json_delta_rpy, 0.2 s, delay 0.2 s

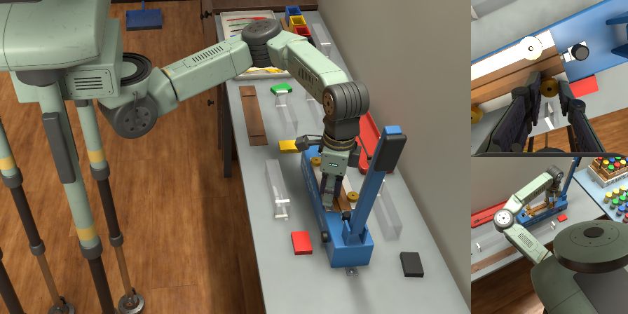R 656 -226 102, 0 0 -100, -39 -92 0, 23. Base. Camera 354 -1019 921, 9 75 -66, 99 -11 1

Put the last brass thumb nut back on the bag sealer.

{"arm": {"position": {"x": 0.1, "y": -0.6, "z": -0.1}, "rotation": {"roll": 0.0, "pitch": 0.0, "yaw": -12.6}, "grip": 0.32}}
